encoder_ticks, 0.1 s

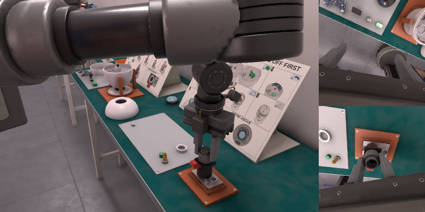R joints 101 50 -114 111 -73 1 141, 473 -356 913, 0 0 -100, 15 -99 0, 34. L joints -51 132 41 88 -72 26 123, 529 482 1053, 0 0 -100, 0 -100 0, 110. Torso joints 744. Camera 47 -710 1315, 56 70 -45, 78 -63 -2
3193,2617,753,3311,1219,2058,3650,34,1469,3553,2510,3053,1225,2340,3452,110,744

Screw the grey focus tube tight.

3187,2619,761,3311,1214,2056,3724,0,1469,3553,2510,3053,1225,2339,3452,110,745
